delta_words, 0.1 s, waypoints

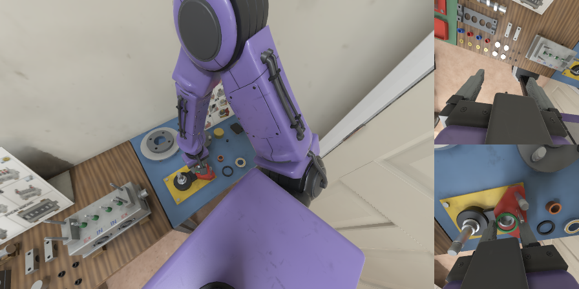R -84 591 277, 0 100 0, 81 0 59, 47. L -565 280 -121, 0 100 0, 70 0 72, 94. Base. Head -46 56. Camera 659, 0 83 56, 100 0 0

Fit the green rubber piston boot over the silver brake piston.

R down 2 tipaway 0 close 10 L right 0 E501500
